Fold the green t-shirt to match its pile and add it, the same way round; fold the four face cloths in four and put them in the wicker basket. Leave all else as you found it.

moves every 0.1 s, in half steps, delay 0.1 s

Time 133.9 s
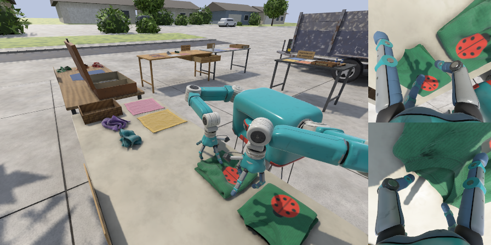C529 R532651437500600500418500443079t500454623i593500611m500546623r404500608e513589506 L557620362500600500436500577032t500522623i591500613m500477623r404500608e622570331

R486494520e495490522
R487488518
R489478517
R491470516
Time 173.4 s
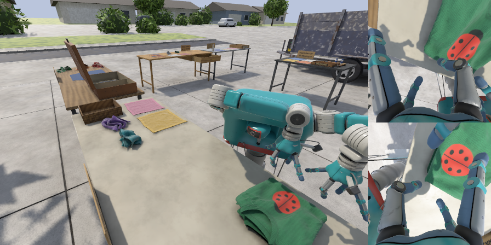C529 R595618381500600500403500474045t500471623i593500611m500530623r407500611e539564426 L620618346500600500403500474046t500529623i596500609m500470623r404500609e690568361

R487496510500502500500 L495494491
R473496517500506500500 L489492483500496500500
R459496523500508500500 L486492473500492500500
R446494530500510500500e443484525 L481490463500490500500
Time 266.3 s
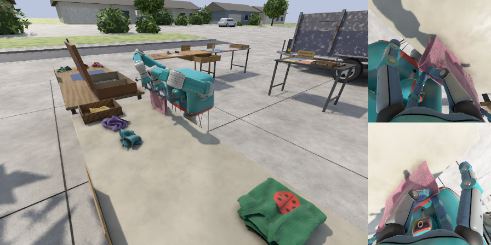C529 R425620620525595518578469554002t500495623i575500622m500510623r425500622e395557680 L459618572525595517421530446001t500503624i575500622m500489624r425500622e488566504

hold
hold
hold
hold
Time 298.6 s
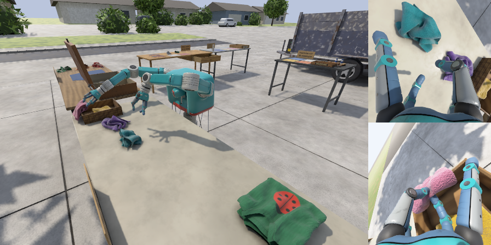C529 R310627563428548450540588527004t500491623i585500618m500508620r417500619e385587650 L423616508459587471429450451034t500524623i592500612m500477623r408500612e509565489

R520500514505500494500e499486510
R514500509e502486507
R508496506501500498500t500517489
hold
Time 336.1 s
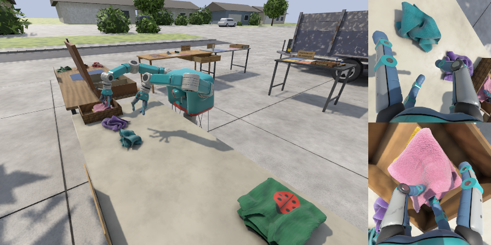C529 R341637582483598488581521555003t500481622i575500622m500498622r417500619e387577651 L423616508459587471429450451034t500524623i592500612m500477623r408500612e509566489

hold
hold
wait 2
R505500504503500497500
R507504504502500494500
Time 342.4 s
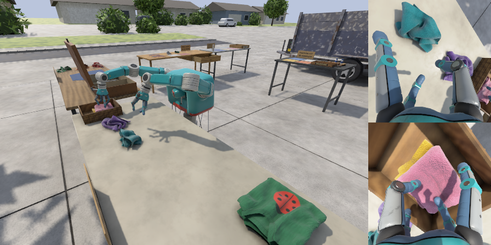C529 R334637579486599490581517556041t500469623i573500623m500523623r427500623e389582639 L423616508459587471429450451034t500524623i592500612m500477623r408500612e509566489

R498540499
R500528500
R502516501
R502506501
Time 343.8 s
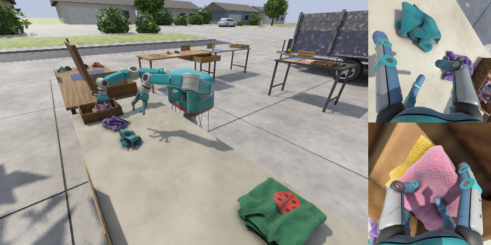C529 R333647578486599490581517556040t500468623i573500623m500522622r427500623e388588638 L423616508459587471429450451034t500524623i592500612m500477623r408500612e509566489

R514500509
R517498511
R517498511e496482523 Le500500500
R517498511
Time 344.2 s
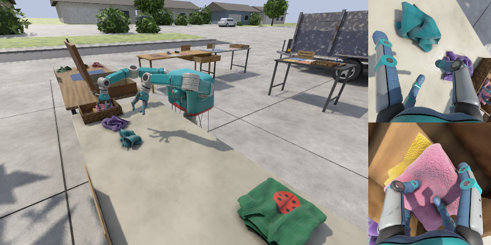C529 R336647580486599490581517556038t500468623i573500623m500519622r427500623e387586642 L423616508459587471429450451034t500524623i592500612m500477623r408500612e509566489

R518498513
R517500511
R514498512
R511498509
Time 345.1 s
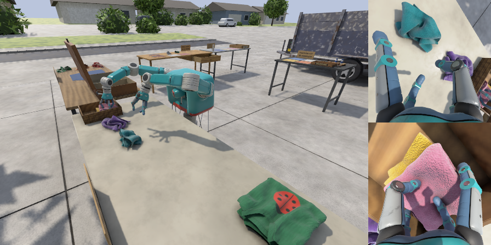C529 R340647583486599490581517556038t500468623i573500623m500519621r427500623e386582649 L423616508459587471429450451034t500524623i592500612m500477623r408500612e509566489

R502482501
R502468501t500506500
R502456501t500501499i508500494m500500501
R506444502499500502500t500507497i501500500m500489496r498500499
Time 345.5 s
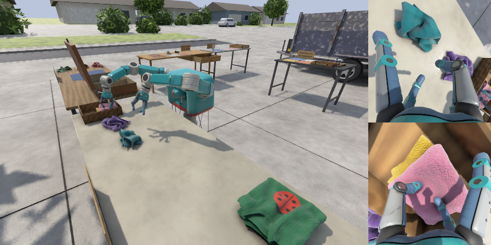C529 R340642583486599490581517556036t500473623i594500610m500523623r406500610e386580649 L423616508459587471429450451034t500524623i592500612m500477623r408500612e509566489

R515436504497500503500t500503500i501500499m500501500r498500499
R524438509497500503500t500502501
R531442510498500506500
R535448508496500507500
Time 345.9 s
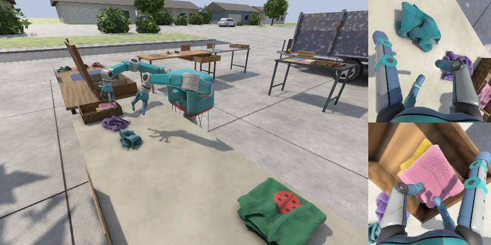C529 R343630584484598489581520556032t500477623i594500611m500521623r403500608e387574653 L423616508459587471429450451034t500524623i592500612m500477623r408500612e509566489

R540454508492500509500i502500498
R547460506491500511500i502500498
R550464506491500514500i502500498
R551470501493500512500i502500498
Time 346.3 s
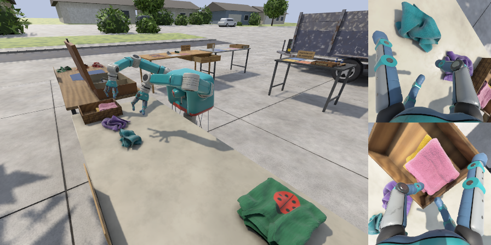C529 R352621585476596483579529554034t500476623i592500612m500523623r403500608e389566661 L423616508459587471429450451034t500524623i592500612m500477623r408500612e509566489

R548476501492500509500i504500496
R536484501495500506500
R523490501497500503500
R512494502
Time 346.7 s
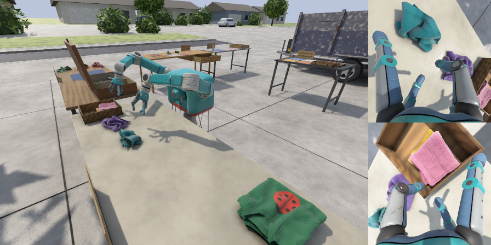C529 R361617585470593479577537553034t500476623i592500612m500523623r403500608e391562667 L423616508459587471429450451034t500524623i592500612m500477623r408500612e509566489

R504496501
hold
hold
L498498506t500497499m500503499
L494500510503500500500t500493497i502500498m500510496r498500498
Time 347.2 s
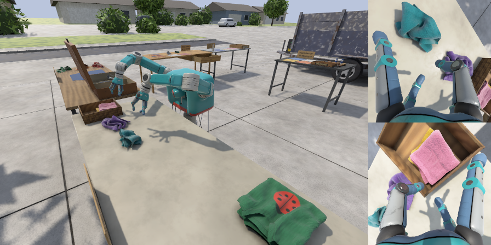C529 R362616585470593479577537553034t500476623i592500612m500523623r403500608e391561668 L423616508459587471429450451034t500524623i592500612m500477623r408500612e509566489

L486502517505500497500t500497499i504500496m500504499r496500497
L479506524505502494500t500502501m500497501
L470512532506502492500
L464516540509502489500m500496502
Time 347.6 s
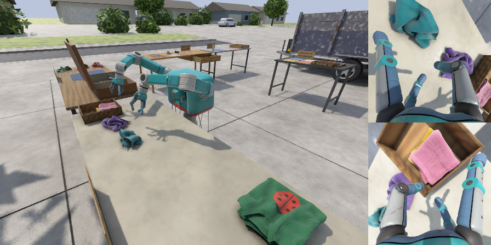C529 R362616585470593479577537553034t500476623i592500612m500523623r403500608e391561668 L419618512462589475427454450028t500521622i592500612m500480622r406500611e504567491

L461520543510502488500r497500497
L461522543512500489500
L460526542512502489500
L460528542512502489500
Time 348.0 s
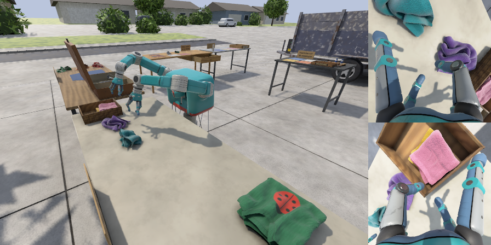C529 R362616585470593479577537553034t500476623i592500612m500523623r403500608e391561668 L411623521470594483423466447033t500523623i592500612m500477623r406500610e493570497

L461528540512502489500r497500497
L461530537512502489500
L462532536510502488500
L461534537512502486500
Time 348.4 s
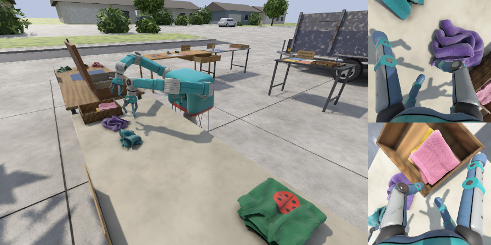C529 R362616585470593479577537553034t500476623i592500612m500523623r403500608e391561668 L402631530479597492419478446033t500523623i592500612m500477623r406500610e481576505

L458536538512502486500
L459538533510502488500
L468542525510502488500
L477544518509502489500
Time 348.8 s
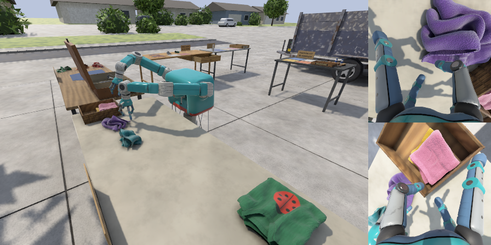C529 R362616585470593479577537553034t500476623i592500612m500523623r403500608e391561668 L393640538490599501416492446033t500523623i592500612m500477623r406500610e470585519

L488538511
L495532506
L499522502
L500512500502500501500
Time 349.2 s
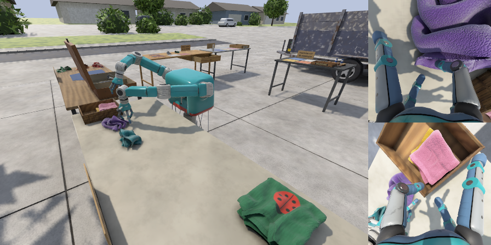C529 R362616585470593479577537553034t500476623i592500612m500523623r403500608e391561668 L391648540494600504416497446033t500523623i592500612m500477623r406500610e466592527

L500504500
L503500500500500500500
hold
hold
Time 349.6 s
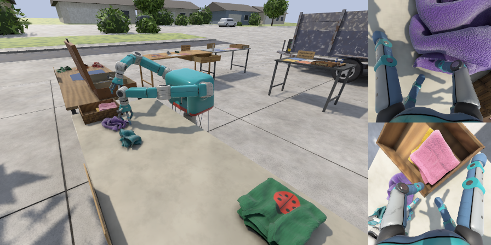C529 R362616585470593479577537553034t500476623i592500612m500523623r403500608e391561668 L391650540493600504416497446033t500523623i592500612m500477623r406500610e466594527

L500496500
hold
L499502504
L496508505
L495514506
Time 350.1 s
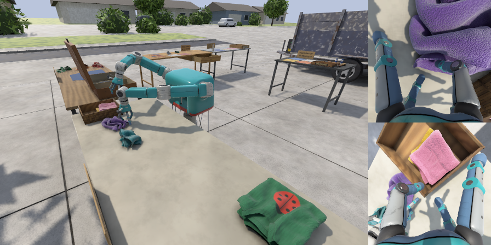C529 R362616585470593479577537553034t500476623i592500612m500523623r403500608e391561668 L390650540493600504416497446033t500523623i592500612m500477623r406500610e466594528

L494514508
L496510505
hold
hold
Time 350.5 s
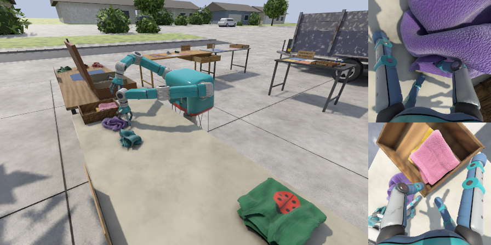C529 R362616585470593479577537553034t500476623i592500612m500523623r403500608e391561668 L389653541493600504416497446032t500523623i592500612m500477623r406500610e465596531

hold
Lt500496501m500505500r498500498
L502498501
Lt500495500m500506500
Lt500494500m500506500
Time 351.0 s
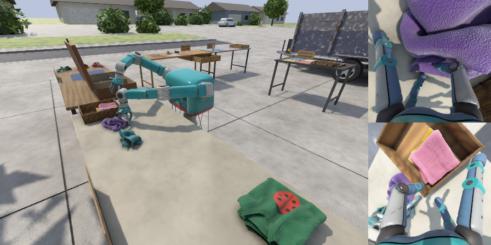C529 R362616585470593479577537553034t500476623i592500612m500523623r403500608e391561668 L389653541493600504416496446026t500520624i592500612m500481623r406500611e465596531

Lt500494500m500506500
Lt500495500m500506500
Lt500495500m500506500
Lt500495500m500506500
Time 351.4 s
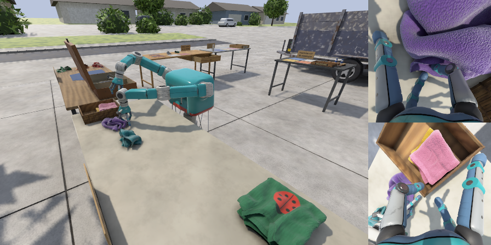C529 R362616585470593479577537553034t500476623i592500612m500523623r403500608e391561668 L389653541493600504416496446013t500513623i592500612m500487624r406500611e465596531

Lt500495500m500507499
Lt500495500m500507499
Lt500495500m500508500
Lt500494499m500508501
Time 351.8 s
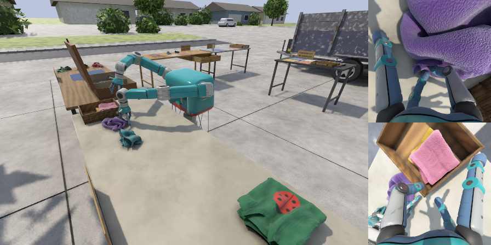C529 R362616585470593479577537553034t500476623i592500612m500523623r403500608e391561668 L389653541493600504416496446003t500508624i592500612m500492624r406500611e465596531

Lt500499499m500510500
Lt500493497m500512494r498500498
Lt500488493i501500499m500520488r501500500
Lt500482489i498500501m500526481r503500503
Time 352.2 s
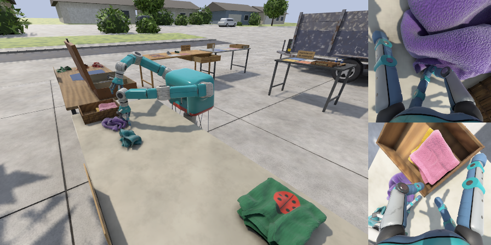C529 R362616585470593479577537553034t500476623i592500612m500523623r403500608e391561668 L389653541493600504416497446000t500506624i592500612m500498626r407500611e465596531

Li496500503m500526481r505500504
Li496500503r504500503
Li498500502r504500503
Li499500501r504500502
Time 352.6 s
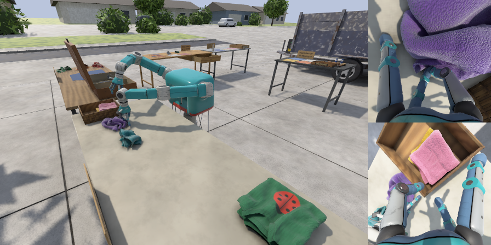C529 R362616585470593479577537553034t500476623i592500612m500523623r403500608e391561668 L389653541493600504416497446000t500504623i585500617m500497626r412500616e465596531

Lr503500502
Lr503500502
Lr505500503
Lr503500502
Li499500500
Lr501500500
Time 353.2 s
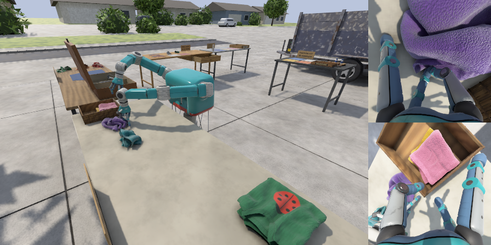C529 R362616585470593479577537553034t500476623i592500612m500523623r403500608e391561668 L389653541493600504416497446000t500504623i585500617m500497626r418500619e465596531

hold
hold
Lr503500501
Lr504500502
Lr504500502
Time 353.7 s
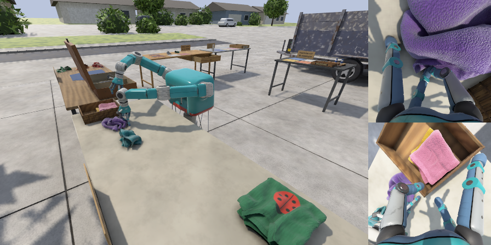C529 R362616585470593479577537553034t500476623i592500612m500523623r403500608e391561668 L389653541493600504416497446000t500504623i580500620m500497626r421500620e465596531

Lr503500502
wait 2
L504496501
L509492502r499500499
L513484500
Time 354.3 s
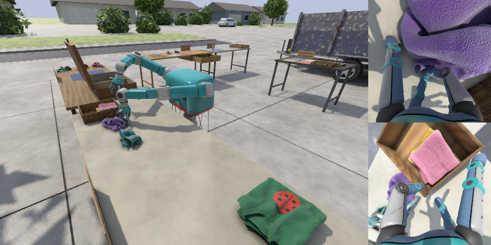C529 R362616585470593479577537553034t500476623i592500612m500523623r403500608e391561668 L389653541493600504416497446000t500504623i580500620m500497626r424500622e465596531

L517478501r499500499
L519474503t500485490r501500500
L519476503
L517480501
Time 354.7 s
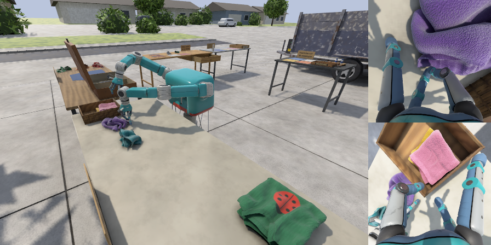C529 R362616585470593479577537553034t500476623i592500612m500523623r403500608e391561668 L392649541493600504416497446000t500503623i580500620m500497626r424500621e467593525

L512486502t500488492m500520483
L507490501i505500497r498500499
Lm500522482
Lt500487490m500524480
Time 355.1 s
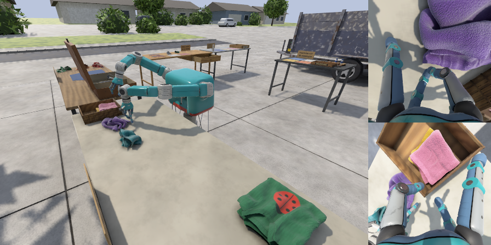C529 R362616585470593479577537553034t500476623i592500612m500523623r403500608e391561668 L395647542493600504416497446000t500503622i581500620m500496625r425500622e469590521

Lt500493495i499500500m500516489r505500502
Lt500498498i497500502m500510493
L500496500500502500500t500505500i501500499m500502496r499500500
L501496498498508499500t500516501i508500495m500488499r488500494
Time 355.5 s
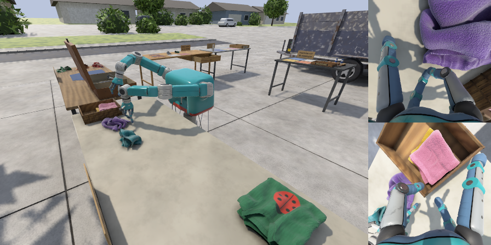C529 R362616585470593479577537553034t500476623i592500612m500523623r403500608e391561668 L395647541493600504416497446000t500503621i582500619m500495624r427500622e469590521

L501494498498514499500t500523501i509500493m500478500r483500491
L503492497498520499500i510500493r487500493
L501492496497528497500r489500492
L501492493496532499500m500494500r492500493
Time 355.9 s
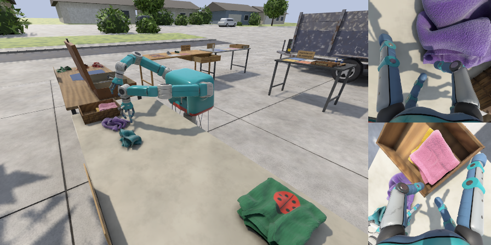C529 R362616585470593479577537553034t500476623i592500612m500523623r403500608e391561668 L395646541495600504411497455031t500523622i588500615m500479623r412500615e468590522

L502492494496534499500r496500497
L502494494497534497500t500500501i503500497r498500498
L501496496497534497500t500499501i503500497r497500497
L501496496497534497500i505500495r497500497
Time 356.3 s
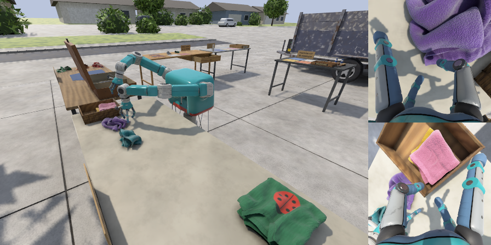C529 R362616585470593479577537553034t500476623i592500612m500523623r403500608e391561668 L395645539497600502402498479040t500527623i592500613m500473623r407500612e467590524

L502496494497534497500t500499500i506500494m500501500
L501498496497534497500t500499500r498500498
L500502494497534500500
L500508494499532502500i503500497
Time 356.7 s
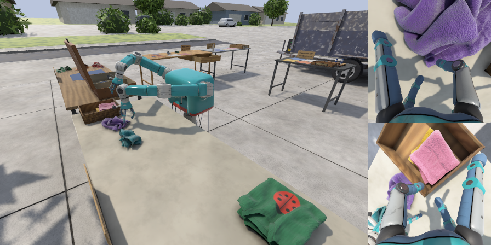C529 R362616585470593479577537553034t500476623i592500612m500523623r403500608e391561668 L395645538500600500400500505039t500526623i593500611m500474623r404500609e467591526

L501512496500526500500i503500497
L500516500500520500500
L502518501500512500500
L502518501
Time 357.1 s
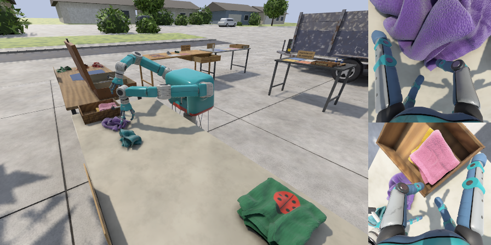C529 R362616585470593479577537553034t500476623i592500612m500523623r403500608e391561668 L394648537499600500403499525038t500525623i593500612m500474623r404500608e467592526

L502510501
L502502501
hold
hold
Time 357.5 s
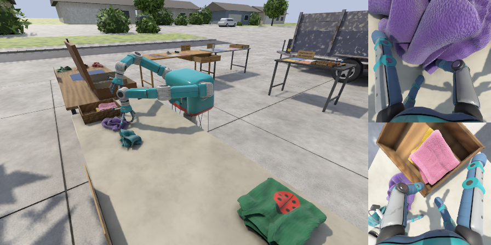C529 R362616585470593479577537553034t500476623i592500612m500523623r403500608e391561668 L395651537500600500404500527038t500525623i593500612m500474623r404500608e466594526

L501500498500506500500
L501502496500512500500
L500506494500516500500
L500508494500520500500
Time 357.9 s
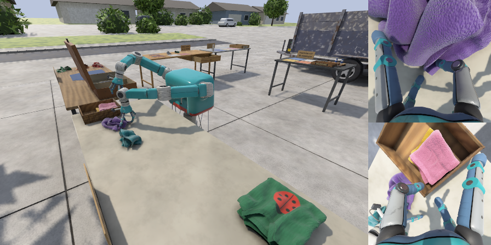C529 R362616585470593479577537553034t500476623i592500612m500523623r403500608e391561668 L394652536500600500405500532038t500525623i593500612m500474623r404500608e466595526

L500506494500520500500
L501504496499514502500
L501502498499508502500
hold
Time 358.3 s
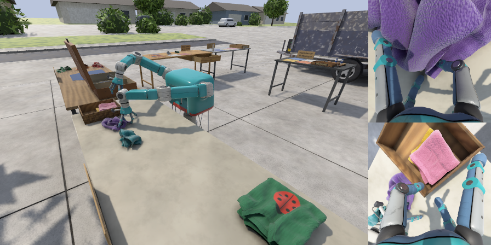C529 R362616585470593479577537553034t500476623i592500612m500523623r403500608e391561668 L394653535499600500410499544038t500525623i593500612m500474623r404500608e466596526

hold
Lt500496500m500505500
Lt500495500
Lt500495500m500505500
Lt500495500m500506500
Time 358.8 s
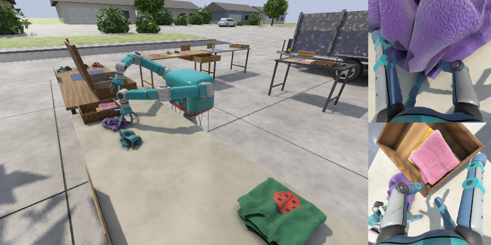C529 R362616585470593479577537553034t500476623i592500612m500523623r403500608e391561668 L394653535499600500411499545032t500522623i593500612m500477623r404500608e466596526

Lt500495500m500506500
Lt500495500m500506500
Lt500496500m500506499
Lt500496500m500506499
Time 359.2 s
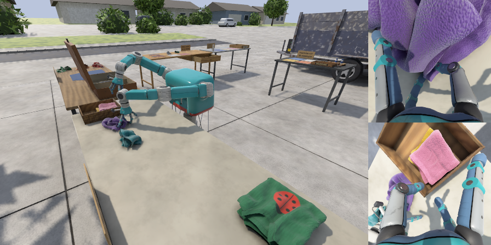C529 R362616585470593479577537553034t500476623i592500612m500523623r403500608e391561668 L394653535499600500411499545020t500516623i593500612m500483624r404500608e466596525

Lt500496500m500506500
Lt500496500
Lt500496500m500505500
Lt500496501m500506500
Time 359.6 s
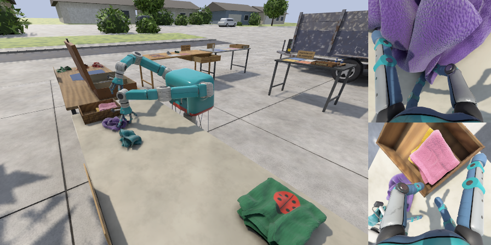C529 R362616585470593479577537553034t500476623i592500612m500523623r403500608e391561668 L394653535499600500411499545009t500511623i593500612m500489623r404500608e466596526

Lt500496501m500506500
Lt500496500m500506500
Lt500496500m500508501
Lt500497499m500509500
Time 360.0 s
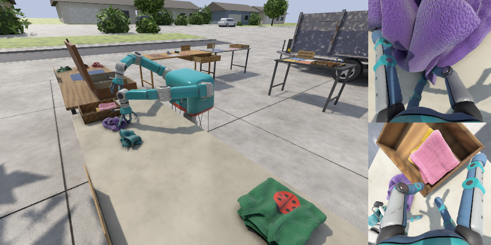C529 R362616585470593479577537553034t500476623i592500612m500523623r403500608e391561668 L394653535499600500411499545002t500508624i593500612m500493625r404500608e466596526

Lt500491495i503500498m500514491r501500501
Lt500483490i500500499m500524485r503500503
Lt500479487i497500502m500530479r505500504
Li495500504r505500504
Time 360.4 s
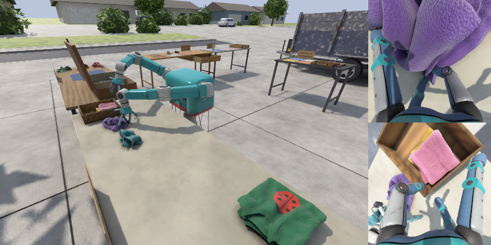C529 R362616585470593479577537553034t500476623i592500612m500523623r403500608e391561668 L394653535499600500411499545000t500508624i594500611m500494627r405500609e466596526

Li495500504r505500504
Li495500504r505500504
Li494500504r506500504
Li494500504r506500504
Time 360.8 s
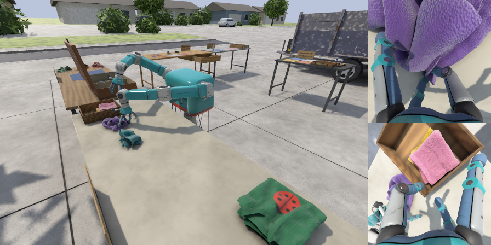C529 R362616585470593479577537553034t500476623i592500612m500523623r403500608e391561668 L394653535499600500411499545000t500508624i589500615m500494627r410500614e466596526

Li494500504r506500504
Li494500503r506500503
Lr506500503
Lr506500503
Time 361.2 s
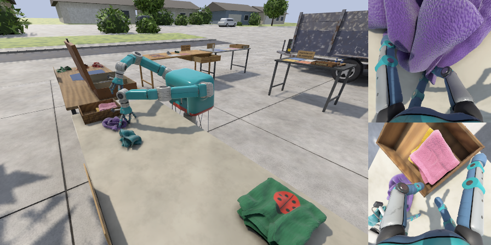C529 R362616585470593479577537553034t500476623i592500612m500523623r403500608e391561668 L394653535499600500411499545000t500508624i583500618m500494627r417500618e466596526

Li495500502r505500502
Li495500503r504500502
hold
Li496500502
Li498500501
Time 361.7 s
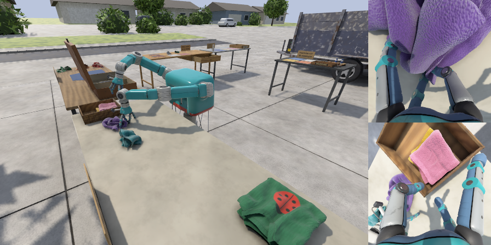C529 R362616585470593479577537553034t500476623i592500612m500523623r403500608e391561668 L394653535499600500411499545000t500508624i578500621m500494627r424500622e466596526

hold
Li498500501
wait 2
L504502498
L508500496501498498500
L518496491501496498500
L526490488
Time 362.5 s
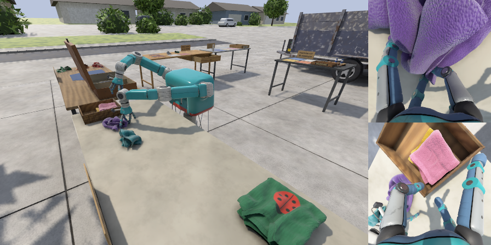C529 R362616585470593479577537553034t500476623i592500612m500523623r403500608e391561668 L395653534499600500410500544000t500508624i577500621m500494627r425500622e467595525

L533486486500494500500
L540482487500490500500
L547480490500488500500
L553480493500488500500
